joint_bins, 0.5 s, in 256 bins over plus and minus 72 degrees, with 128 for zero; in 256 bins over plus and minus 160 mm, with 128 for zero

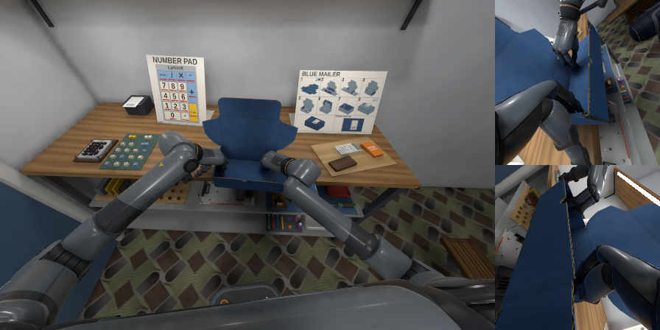R joints 4 38 -32 118 12 -42 -7, 569 -144 898, 54 -11 -84, 58 76 28, 0, tips 12 38 122, 24 51 124, 6 52 126, -14 43 56. L joints 27 40 -36 115 51 -69 -21, 546 75 919, 20 8 -98, -33 94 1, 73, tips 8 28 114, 25 -60 124, 6 -65 125, -13 -43 68. Torso joints 682. Base. Head -6 49. Camera 125 -8 1434, 65 -6 -76, -10 -100 0

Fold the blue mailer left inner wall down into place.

128 128 128 128 128 128 128 0 128 128 128 128 128 128 128 128 128 128 128 128 122 113 120 132 74 113 188 186 128 128 128 128 128 128 128 128 128 128 128 128 128 128 128 128 128 128
